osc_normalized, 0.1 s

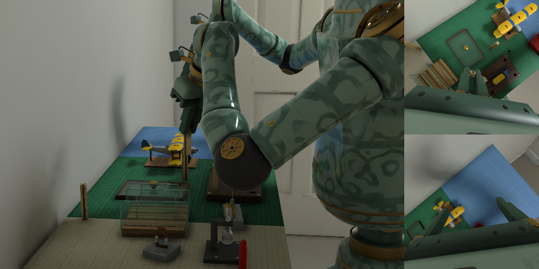R 452 -427 235, 41 -20 -89, -44 -90 -1, 110. L 430 7 174, 29 -32 -90, -75 -67 -1, 12. Base. Camera 324 1059 429, 7 -97 -25, -100 -7 1

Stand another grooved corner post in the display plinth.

[0.000, 0.000, 0.000, 0.000, 0.000, 0.000, -1.00, -0.087, -0.019, -0.004, -0.001, 0.001, -0.122, 0.99, 0.000, 0.000, 0.000]
